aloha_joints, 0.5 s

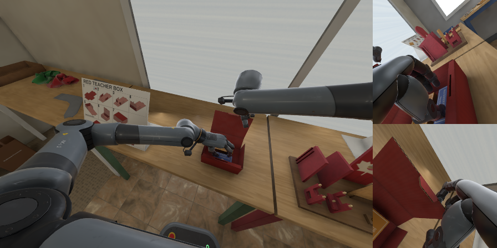R joints 102 61 -102 114 75 -81 76, 569 -166 166, -27 -32 -91, 96 -17 -22, 28, tips 17 15 108, 27 76 108, 6 44 75, -13 40 67. L joints 54 51 -72 117 87 -22 -24, 459 -89 55, 4 -42 -91, -7 90 -42, 35, tips 17 -21 123, 26 -73 125, 6 -73 125, -13 -40 67. Torso joints 609. Base. Head 11 46. Camera 128 16 565, 68 14 -72, 20 -98 0
[0.943, 0.886, -1.265, 2.040, 1.510, -0.385, -0.414, 0.36, 0.017, -0.021, 0.123, 0.026, -0.073, 0.125, 0.006, -0.073, 0.125, -0.013, -0.040, 0.067, 1.781, 1.058, -1.774, 1.983, 1.303, -1.420, 1.327, 0.29, 0.017, 0.015, 0.108, 0.027, 0.076, 0.108, 0.006, 0.044, 0.075, -0.013, 0.040, 0.067, 0.609, 0.000, 0.000, 0.000, 0.200, 0.799]

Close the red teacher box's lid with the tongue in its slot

[0.934, 0.882, -1.269, 2.028, 1.527, -0.384, -0.438, 0.53, 0.016, -0.005, 0.124, 0.026, -0.073, 0.125, 0.006, -0.072, 0.125, -0.013, -0.040, 0.066, 1.795, 1.153, -1.757, 2.181, 1.251, -1.443, 1.468, 0.29, 0.017, 0.015, 0.108, 0.027, 0.075, 0.108, 0.006, 0.044, 0.075, -0.013, 0.040, 0.067, 0.608, 0.000, 0.000, 0.000, 0.201, 0.799]
